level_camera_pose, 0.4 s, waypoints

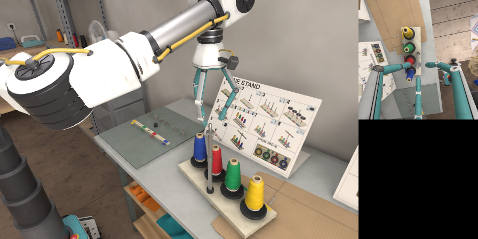R 64 316 551, 0 100 1, -100 0 0, 48, tips 0 -30 199, 26 15 199, -26 15 200. Base. Camera 630, -3 50 87, 100 6 0
R516579388500600501400500500048t500500500i500500500m500500500 B500500500

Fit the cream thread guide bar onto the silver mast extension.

R497591419500600501401500510048
